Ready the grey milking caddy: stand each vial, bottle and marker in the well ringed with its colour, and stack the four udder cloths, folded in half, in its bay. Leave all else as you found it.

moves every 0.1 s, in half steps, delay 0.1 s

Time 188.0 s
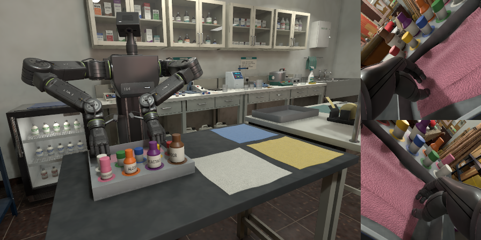C513 R427577425501600499544499410020t512523604i520556606m505555606r492534556l482533550e352495462 L470577446501600499455501589020t513477604i520444605m506444605r492466555l482467550e513498509

hold
L501500503
hold
R501500503
L501500503
hold
L501500503
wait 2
R499502502 L501502503
hold
R500502504 L498502505
R499502508m500501500 L497502507
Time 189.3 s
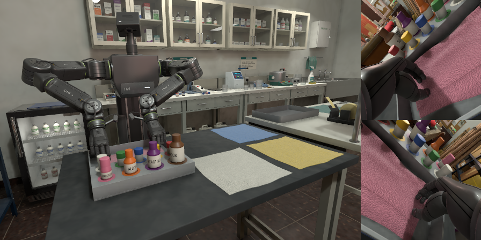C513 R427577425501600499544499410020t512523604i520556606m505555605r492534556l482533550e352495462 L470577446501600499455501589020t513477604i520444605m506445605r492466555l482467550e513498509

R498502510 L496500509
R495502511 L498500510
R495502511 L498500510m499500500
R495502511 L498500510t499501501
R497500512t500498501 L497500512
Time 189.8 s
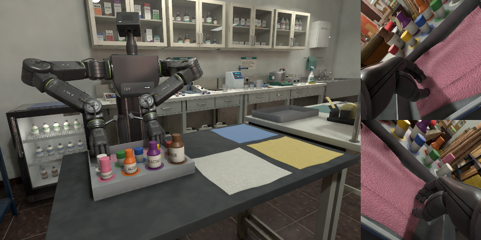C513 R426577426501600499544499410019t512524604i520556606m505556605r492534556l482533550e351496463 L469577447501600499455501589019t513476604i520444605m505445605r492466555l482467550e513498509

R498500510 L498500510
R499502508t500497501 L499500508
Lt500503500
Lm501499500
Rt501496500
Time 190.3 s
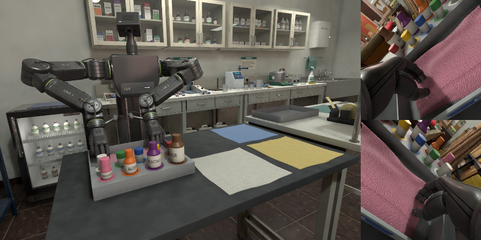C513 R426577427501600499544499410019t512524605i520556606m505556605r492534556l482533550e350496463 L469577449501600499455501589019t513476605i520444605m505445605r492466555l482467550e513498509

Lm501500500
Rm499500500
hold
R500500504 L501500498
R501500503 L503500497
R503500499 L504500495m499500500
R504500495t500497501m501500500 L505500493
